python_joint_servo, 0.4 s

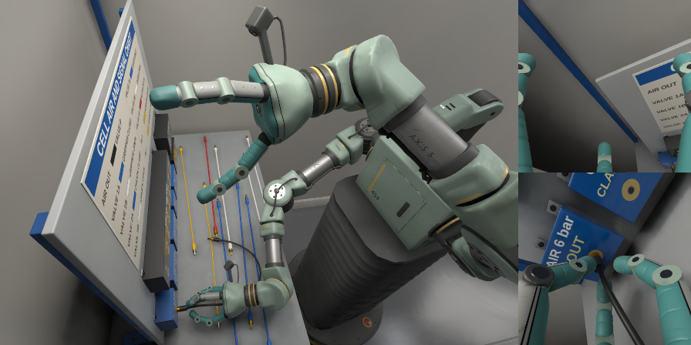R joints 69 -5 -99 66 27 -102 -44, 707 36 919, 95 -23 -22, -21 7 -97, 22, tips 0 -19 146, 17 10 147, -17 9 147. L joints 139 11 -95 67 -139 82 -51, 656 42 1535, 98 0 -17, 0 -100 0, 142, tips 0 82 147, 71 -41 147, -71 -41 147. Torso joints 362. Base. Camera 673 287 1732, -29 -61 -74, -93 35 8
right.servo_j([1.207, -0.079, -1.724, 1.144, 0.465, -1.776, -0.760])
right.gripper.move(0.022)
right.move_thumb(0.000, -0.019, 0.146)
right.move_index(0.017, 0.010, 0.147)
right.move_middle(-0.017, 0.009, 0.147)
left.servo_j([2.423, 0.187, -1.659, 1.172, -2.429, 1.429, -0.889])
left.gripper.move(0.142)
left.move_thumb(0.000, 0.082, 0.147)
left.move_index(0.071, -0.041, 0.147)
left.move_middle(-0.071, -0.041, 0.147)
torso.move(0.362)
base.move(0.000, 0.000, 0.000)

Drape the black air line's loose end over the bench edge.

right.servo_j([1.206, -0.185, -1.537, 0.995, 0.735, -1.918, -0.801])
right.move_thumb(0.000, -0.019, 0.147)
